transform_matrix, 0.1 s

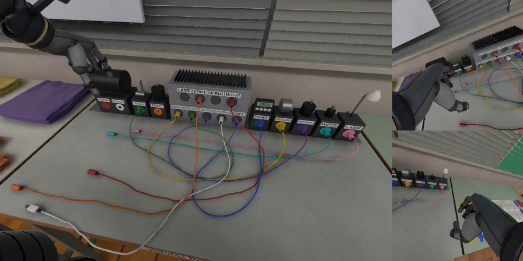R 431 -380 1090, 8 24 -97, 94 -34 -1, 13, tips 17 27 107, 17 67 108, 6 43 74, -10 40 66, -21 39 60. L 428 383 1091, 9 -24 -97, -94 -34 -1, 51, tips 15 -2 124, 15 -92 125, 6 -43 74, -10 -40 66, -21 -39 59. Base. Head 20 43. Camera 128 28 1295, 69 25 -68, 34 -94 0
right matrix: 0.333 0.939 0.084 0.431 0.907 -0.343 0.245 -0.380 0.258 -0.006 -0.966 1.090; gripper: 0.013; thumb: 0.017 0.027 0.107; index: 0.017 0.067 0.108; middle: 0.006 0.043 0.074; ring: -0.010 0.040 0.066; little: -0.021 0.039 0.060
left matrix: 0.331 -0.939 0.094 0.428 -0.908 -0.344 -0.240 0.383 0.257 -0.006 -0.966 1.091; gripper: 0.051; thumb: 0.015 -0.002 0.124; index: 0.015 -0.092 0.125; middle: 0.006 -0.043 0.074; ring: -0.010 -0.040 0.066; little: -0.021 -0.039 0.059
base: 0.000 0.000 0.000
head: 0.349 0.742

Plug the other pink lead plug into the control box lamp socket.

right matrix: 0.333 0.939 0.084 0.431 0.907 -0.343 0.244 -0.380 0.258 -0.005 -0.966 1.090; thumb: 0.017 0.026 0.106
left matrix: 0.331 -0.939 0.094 0.428 -0.908 -0.344 -0.239 0.383 0.257 -0.006 -0.966 1.091; thumb: 0.016 -0.001 0.124; index: 0.015 -0.091 0.125; middle: 0.006 -0.043 0.075; little: -0.021 -0.039 0.060
base: 0.000 0.000 0.123
